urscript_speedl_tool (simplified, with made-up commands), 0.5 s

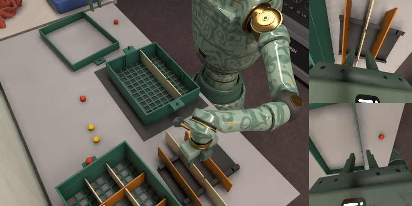R -283 787 1216, 0 100 1, 72 -1 69, 34. L 132 830 420, 0 100 -1, 84 1 55, 30. Base. Camera 935, 0 79 62, 100 0 0

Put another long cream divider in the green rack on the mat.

right: speedl(in_tool([0.000, 0.000, 0.000, 0.00, 0.00, 0.00]), a=5)
right: rq_move(176)
left: speedl(in_tool([0.002, 0.003, 0.087, 0.00, 0.00, 0.00]), a=5)
left: rq_move(184)
set_base([0.000, 0.000, 0.000])
